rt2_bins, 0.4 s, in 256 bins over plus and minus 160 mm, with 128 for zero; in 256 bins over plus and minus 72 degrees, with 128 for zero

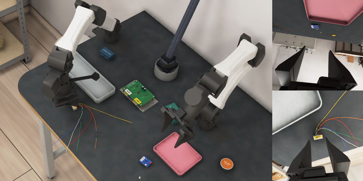R 419 -91 45, -2 3 -100, 23 97 2, 49. L 292 305 129, 77 -7 -63, 10 100 1, 75. Camera 1047 814 1461, -46 -43 -77, -75 66 8

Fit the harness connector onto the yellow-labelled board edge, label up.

0 129 129 109 126 131 127 94 128 128 128 128 128 128 0
